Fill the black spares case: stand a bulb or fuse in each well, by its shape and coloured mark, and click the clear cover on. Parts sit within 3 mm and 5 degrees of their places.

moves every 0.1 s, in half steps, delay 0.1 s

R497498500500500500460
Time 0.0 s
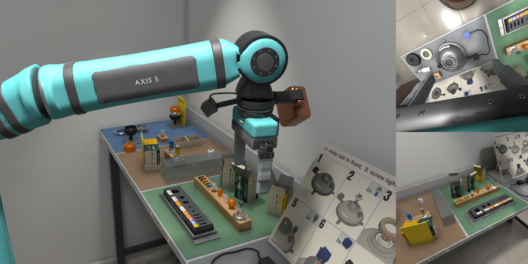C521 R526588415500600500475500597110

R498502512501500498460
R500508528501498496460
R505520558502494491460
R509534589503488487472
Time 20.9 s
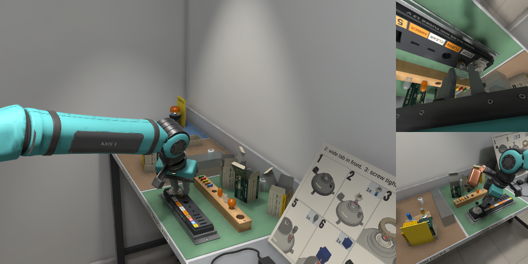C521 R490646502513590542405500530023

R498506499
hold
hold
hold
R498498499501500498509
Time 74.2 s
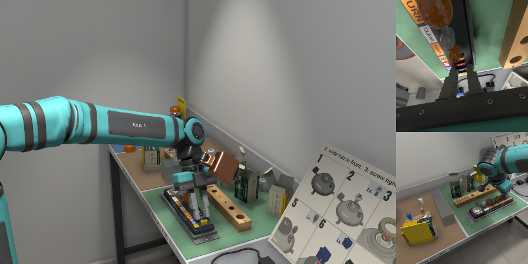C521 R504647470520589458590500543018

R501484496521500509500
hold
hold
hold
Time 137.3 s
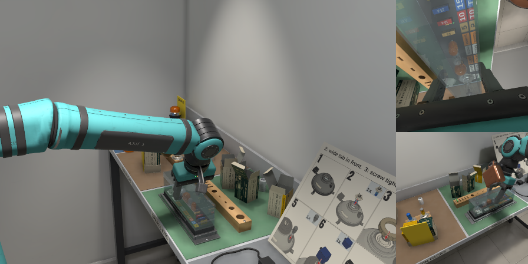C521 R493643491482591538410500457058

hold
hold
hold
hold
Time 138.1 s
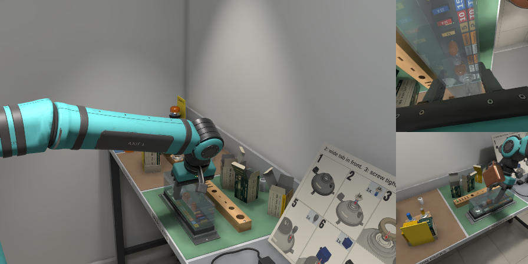C521 R493643491482591538410500457058

R499484502491502495500
R498472503489500494500
R496462502491500495500
R497466500
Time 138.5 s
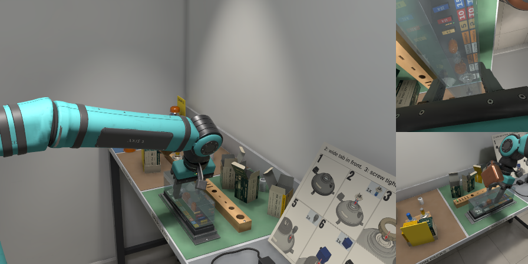C521 R493641492483593534410499457058

hold
hold
hold
hold
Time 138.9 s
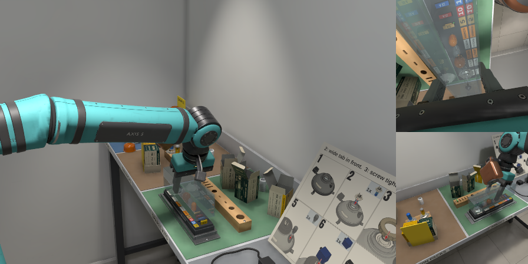C521 R493638492484593532410499457058

R498478499
R497454500500502500500
R498418503500508500500
R500392510500514500500
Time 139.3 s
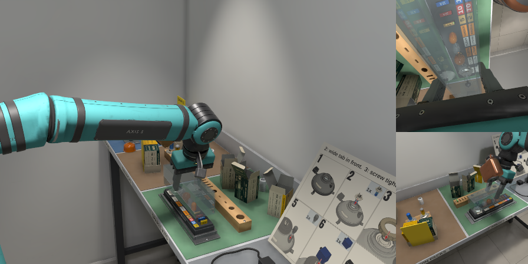C521 R493633492484593532409499458058

R504390534501528498500
R507408559503540500500
R509438581503548500500
R510466594504552501500
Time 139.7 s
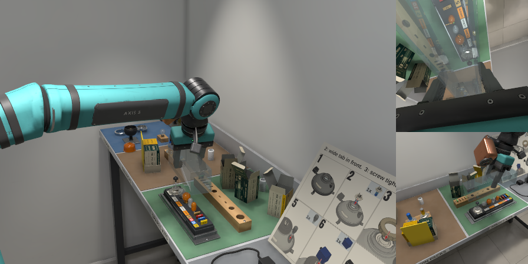C521 R494618499490593535403499475058

R511482596503552500500
R508492593503554500500
R509496589504554498500
R507498587504554498500
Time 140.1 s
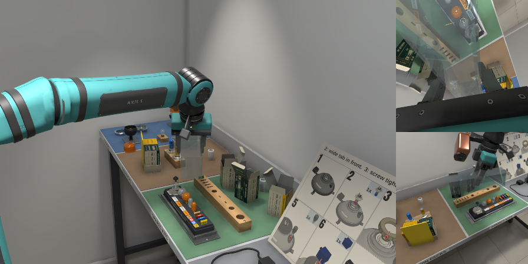C521 R496616514500593537400499503058

R509498586504554498500
R508496583504552498500
R509498581504552498500
R509496581504552498500
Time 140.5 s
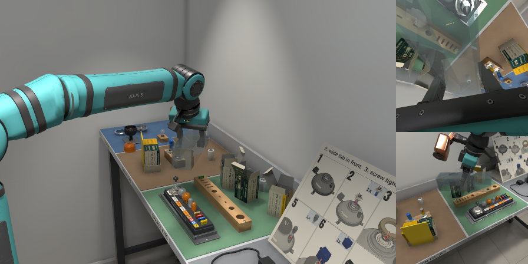C521 R497616527511593536405500531058

R508496580504554498500
R507498582504554498500
R508504583502554497500
R508514580502554497500
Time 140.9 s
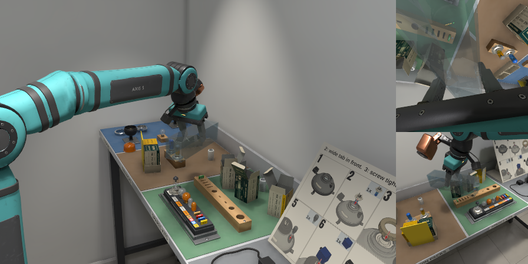C521 R499617542523592532420500560058

R509534573502554497500
R506552563502554497500
R504574549502552497500
R501590537502552497500
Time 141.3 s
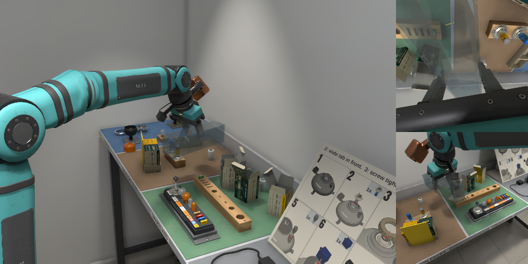C521 R500625552533591524440500580058

R501606524501550498500
R500614513501546498500
R501604506501534498500
R497584500
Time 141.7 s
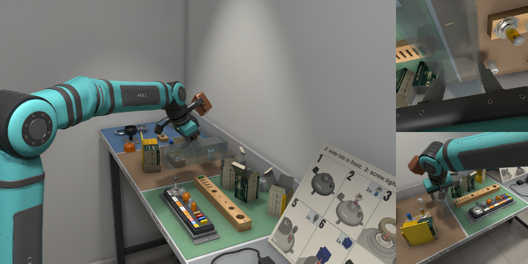C521 R500641554538591517459500591058

R497552498
hold
hold
hold
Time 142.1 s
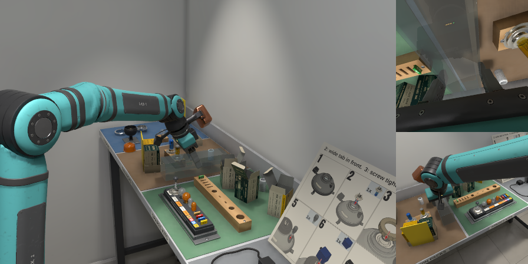C521 R500648554539591516462500593058

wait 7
R500500497
R500502497
R500506497
R498506499
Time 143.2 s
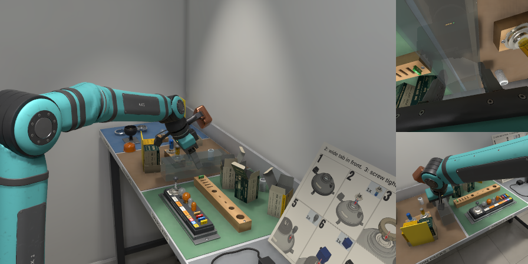C521 R500649554539591516462500593058

R498506499
R498506499
hold
hold
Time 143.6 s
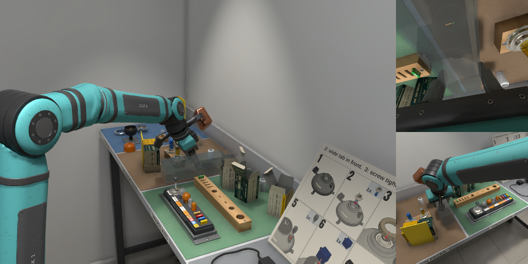C521 R500650555539591516462500593058

hold
hold
R500498497500500500518
hold
hold
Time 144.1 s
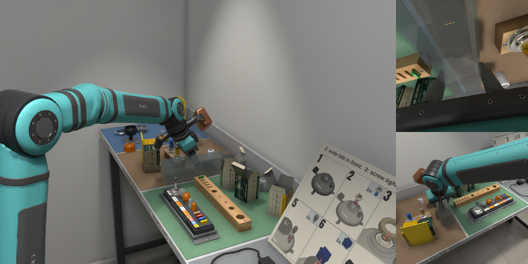C521 R500650554539591516462500593076

hold
R498486499
R497468498
R497440490500502500500
R500414477500506500500
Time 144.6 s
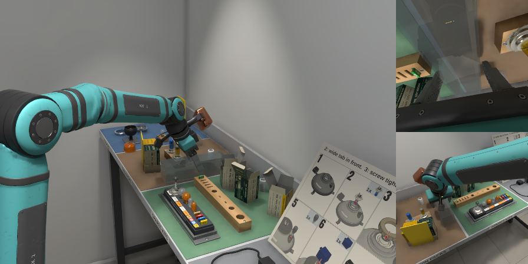C521 R500647554539591516462500593076

R503412448500518500500
R505432413500532500500
R507462388500544500460
R508482377500550500460
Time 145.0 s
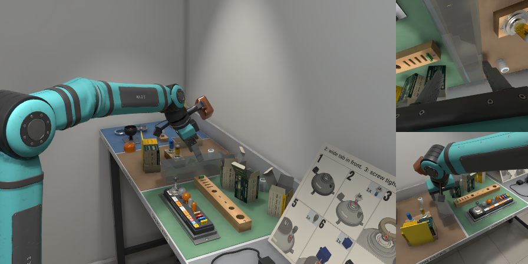C521 R501636547540591512472500596075

R507492381498554499460
R507496385498554499500
R506496390498556499500
R506498393498554499500
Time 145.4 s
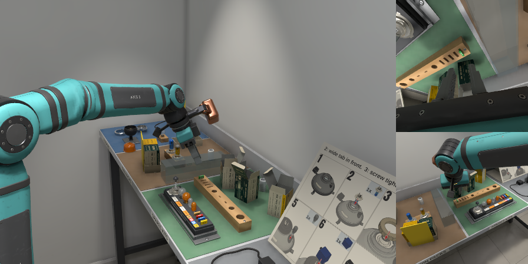C521 R502635529542591501499500600026

R506498395500556500500
R505498400500554500500
R505498400500556500500
R507498401497554500500
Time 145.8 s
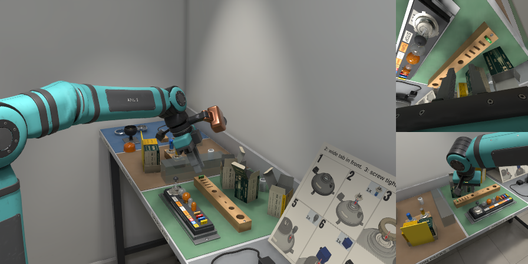C521 R504635513540591489528499596026

R505498400497554500500
R505498400497554500500
R505498397498554499500
R506498395500554500500
